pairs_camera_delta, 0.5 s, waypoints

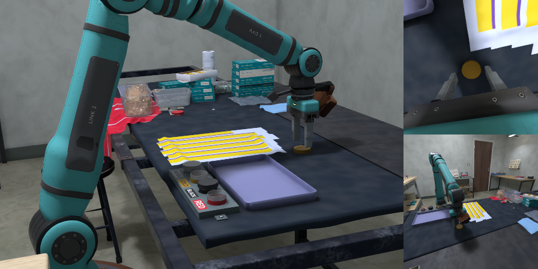R 288 15 1486, 5 96 27, -28 -24 93, 63. Camera 464, -5 -96 -27

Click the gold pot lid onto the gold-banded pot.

position x=+1 y=+22 z=+7 rotation rx=+0.5 ry=+0.0 rz=-0.2
